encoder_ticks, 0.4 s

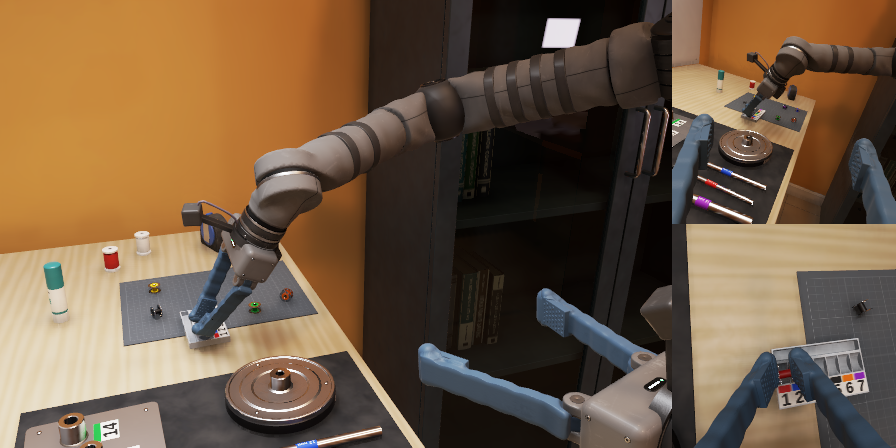R joints 68 40 -81 83 -156 79 11, 708 -284 39, 50 -12 -86, 22 -94 26, 11. L joints 2 56 -21 131 116 -28 136, 434 96 219, 42 -90 -7, -90 -43 7, 124. Camera 631 529 493, -13 -93 -36, -99 14 0
2820,2503,1126,2990,270,2943,2174,11,2070,2680,1807,3539,3363,1728,3599,124

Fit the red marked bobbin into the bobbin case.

2798,2516,1163,2976,333,2900,2159,8,2071,2680,1807,3539,3363,1728,3599,124
